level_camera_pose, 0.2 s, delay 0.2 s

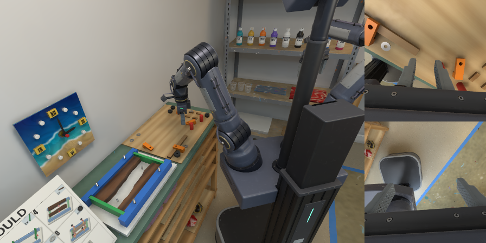R 629 456 1048, 0 100 0, 98 0 20, 110. L -42 628 938, 0 100 -1, -4 1 100, 32. Base. Camera 1591, -4 56 83, 100 7 0
R657614512500600500598500520110 L490657484500600499496501600032 B500500500

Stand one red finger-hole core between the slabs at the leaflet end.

L500661496500600500512500599032
